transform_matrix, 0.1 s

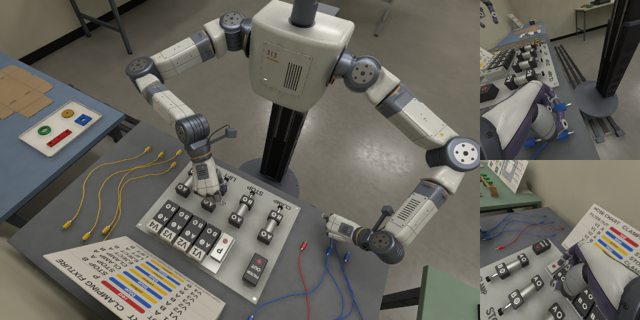R 533 16 216, -17 30 -94, 87 50 0, 20, tips 15 22 124, 15 71 126, 6 44 74, -10 40 66, -21 39 60. L 347 366 45, -42 -7 -90, -8 100 -4, 1, tips 18 -37 105, 18 -60 107, 6 -46 62, -11 -43 56, -22 -42 51. Base. Camera 814 210 897, -51 -26 -82, -50 87 3
right matrix: -0.470 0.866 -0.172 0.533 0.814 0.501 0.296 0.016 0.342 -0.001 -0.940 0.216; gripper: 0.020; thumb: 0.015 0.022 0.124; index: 0.015 0.071 0.126; middle: 0.006 0.044 0.074; ring: -0.010 0.040 0.066; little: -0.021 0.039 0.060
left matrix: -0.902 -0.080 -0.423 0.347 -0.053 0.996 -0.075 0.366 0.427 -0.045 -0.903 0.045; gripper: 0.001; thumb: 0.018 -0.037 0.105; index: 0.018 -0.060 0.107; middle: 0.006 -0.046 0.062; ring: -0.011 -0.043 0.056; little: -0.022 -0.042 0.051
base: 0.000 0.000 0.000

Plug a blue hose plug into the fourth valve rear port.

right matrix: -0.470 0.866 -0.170 0.533 0.814 0.500 0.296 0.043 0.341 0.001 -0.940 0.216; thumb: 0.015 0.022 0.125; middle: 0.006 0.044 0.075
left matrix: -0.951 -0.056 -0.304 0.378 -0.035 0.997 -0.074 0.353 0.307 -0.060 -0.950 0.088; gripper: 0.000; thumb: 0.019 -0.045 0.101; index: 0.020 -0.050 0.102; middle: 0.006 -0.045 0.062; ring: -0.011 -0.043 0.055; little: -0.021 -0.042 0.051
